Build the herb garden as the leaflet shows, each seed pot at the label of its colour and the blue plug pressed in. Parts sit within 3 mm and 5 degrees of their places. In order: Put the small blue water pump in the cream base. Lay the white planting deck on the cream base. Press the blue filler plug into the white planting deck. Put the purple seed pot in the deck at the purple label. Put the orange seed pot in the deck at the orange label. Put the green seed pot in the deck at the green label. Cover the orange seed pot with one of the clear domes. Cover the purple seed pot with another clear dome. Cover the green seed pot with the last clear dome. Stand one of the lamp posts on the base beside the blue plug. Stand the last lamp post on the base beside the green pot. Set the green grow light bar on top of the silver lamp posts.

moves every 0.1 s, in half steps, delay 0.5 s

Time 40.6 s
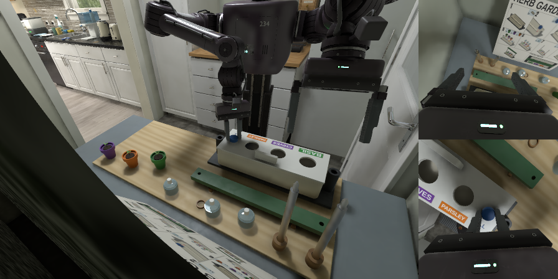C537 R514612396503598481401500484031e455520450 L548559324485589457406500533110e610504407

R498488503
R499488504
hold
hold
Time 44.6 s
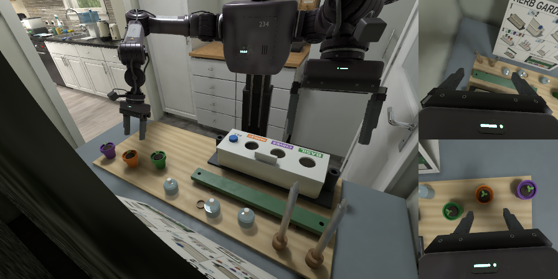C537 R418611406481592466413500550071e421528500 L548559324485589457406500533110e611503407

R466500505498508503500
R486500502
hold
hold
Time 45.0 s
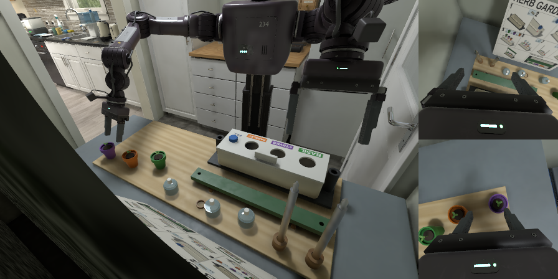C537 R394613409473590465423501563074e421530505 L548559324485589457406500533110e611504407

hold
hold
R504496501
R506496502
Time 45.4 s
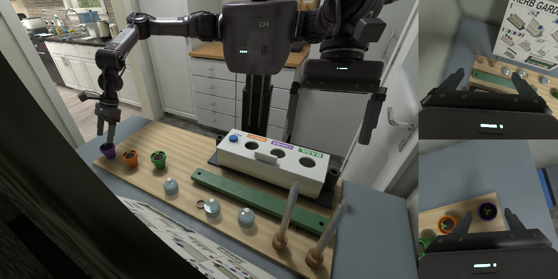C537 R389614409470589465425501566074e420531505 L548559324485589457406500533110e611504407

R506496502
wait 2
R503508500
R500522497
R498534496
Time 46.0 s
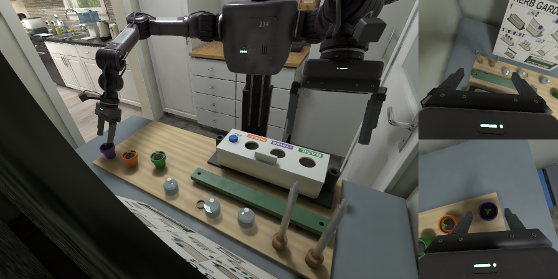C537 R390614409470589465425501566074e420531505 L548559324485589457406500533110e611503407

R498538496502500501500
R499532494
R501520496
R502508501
hold
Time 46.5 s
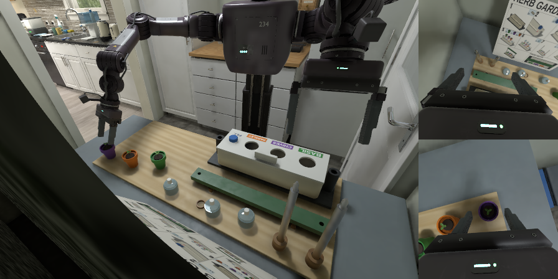C537 R390616409470589465425501566074e421531504 L548559324485589457406500533110e611503407

hold
R502498501500500500480
hold
hold
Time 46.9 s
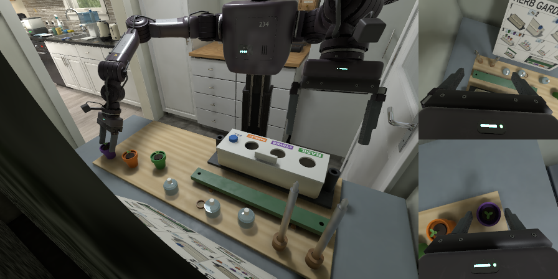C537 R389624407470589466425500566074e421533500 L548559324485589457406500533110e611503407

hold
hold
hold
R503494502500500500497
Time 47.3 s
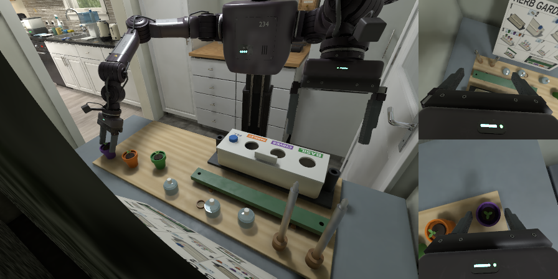C537 R389624407470589466425500566074e421533500 L548559324485589457406500533110e611503407

R503480502
R507464500500498500500
R530452503500496500496e501482506
R558450506500492500509e500480513
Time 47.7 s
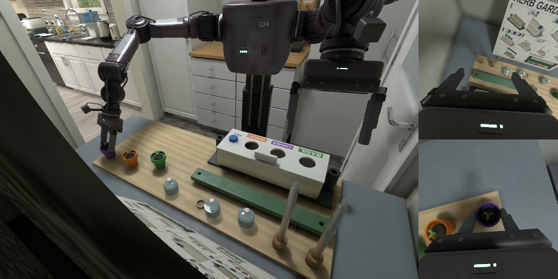C537 R389624407470589466425500566055e421533500 L548559324485589457406500533110e611503407

R584454505500488500500
R598460505500486500500
R604462505500484500500
R604466505500484500500
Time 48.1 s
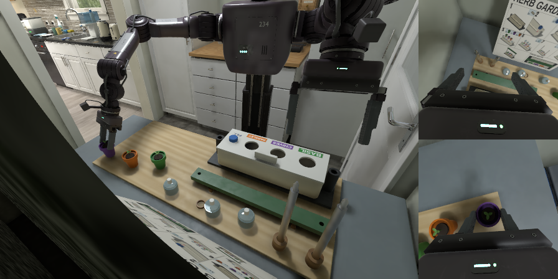C537 R389620407470589466424500565055e421532501 L548559324485589457406500533110e611503407

R605466503500486500500
R605466503500486500500e504478481
R604464505500484500500
R605464506501484498500
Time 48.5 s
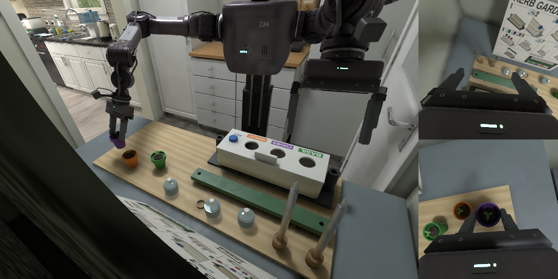C537 R406611408473589463419500559055e421529506 L548559324485589457406500533110e611504407

R605464506501484498500
R604464505500484500500
R605466503500484500500e517466450
R604468500500484500500e523462442
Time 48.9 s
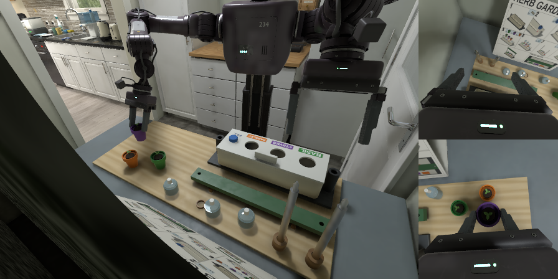C537 R431602409478589460412500548055e421525505 L548559324485589457406500533110e610504407

R605474493500484500500e529462434
R608480485501484498500e537466423
R607486477501484498500
R603494469500484500500
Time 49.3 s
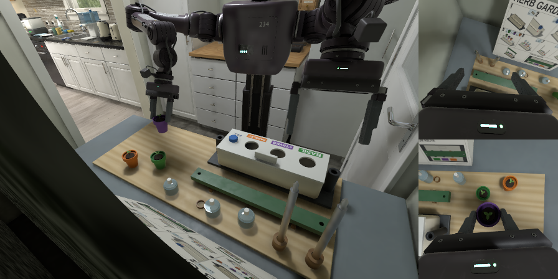C537 R454595410483589457407500537055e424520497 L548559324485589457406500533110e610504407

R600500462500484500500
R599502457498482499500
R599504457498482499500e564492428
R598504458498484499500
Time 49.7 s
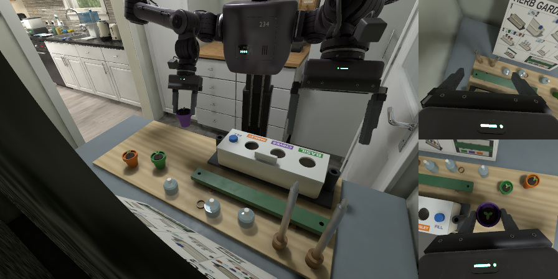C537 R477590407488589456403500526055e431512481 L548559324485589457406500533110e610504407

R597504457500484500500
R597504457500484500500
R597504457498484499500
R597504457498484499500
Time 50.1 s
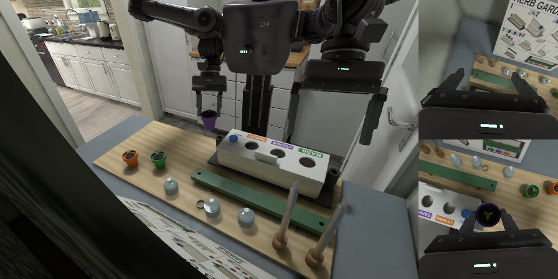C537 R496590399493589456401500515055e440510468 L548559323485589457406500533110e610504407

R597504457498484499500e580506460
R593504459498484499500
R582508464498484499500
R566516472498488499500
